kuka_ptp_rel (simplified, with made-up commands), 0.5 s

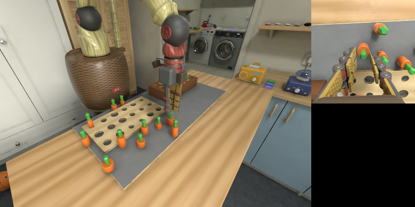R joints 0 15 59 60 0 46 -3, 644 0 94, 0 0 -100, 5 -100 0, 29. Torso joints 263. Camera 933 -354 419, -61 57 -55, 69 72 -2

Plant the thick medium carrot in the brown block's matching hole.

PTP_REL {A1 -0.02, A2 0.33, A3 1.80, A4 -1.65, A5 0.00, A6 -0.51, A7 0.03}
GRIP(0.0)
